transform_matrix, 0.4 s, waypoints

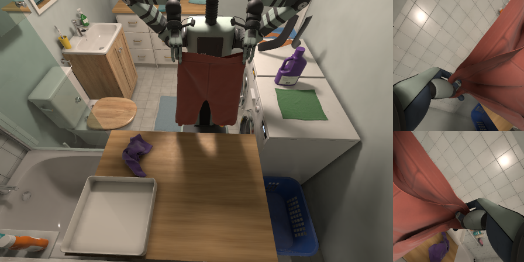R 386 -147 1333, 20 0 -98, 97 11 20, 0, tips 19 57 94, 18 70 108, 4 31 101, -11 56 102. L 384 148 1338, 20 -2 -98, -97 9 -20, 0, tips 20 -58 94, 16 -69 108, 5 -29 99, -10 -56 103. Base. Camera 1137 -38 1821, -58 -2 -81, -4 100 0
right matrix: -0.104 0.974 0.202 0.386 0.994 0.105 0.005 -0.147 -0.017 0.202 -0.979 1.333; gripper: 0.000; thumb: 0.019 0.057 0.094; index: 0.018 0.070 0.108; middle: 0.004 0.031 0.101; ring: -0.011 0.056 0.102
left matrix: -0.097 -0.975 0.201 0.384 -0.995 0.094 -0.024 0.148 0.004 -0.202 -0.979 1.338; gripper: 0.000; thumb: 0.020 -0.058 0.094; index: 0.016 -0.069 0.108; middle: 0.005 -0.029 0.099; ring: -0.010 -0.056 0.103
base: 0.000 0.000 0.000

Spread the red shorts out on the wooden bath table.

right matrix: -0.104 0.974 0.203 0.386 0.994 0.105 0.005 -0.147 -0.017 0.202 -0.979 1.334; thumb: 0.018 0.071 0.082; index: 0.017 0.055 0.107; middle: 0.005 0.025 0.097
left matrix: -0.097 -0.975 0.201 0.384 -0.995 0.094 -0.024 0.147 0.005 -0.203 -0.979 1.339; thumb: 0.018 -0.072 0.082; index: 0.016 -0.055 0.107; middle: 0.005 -0.026 0.098
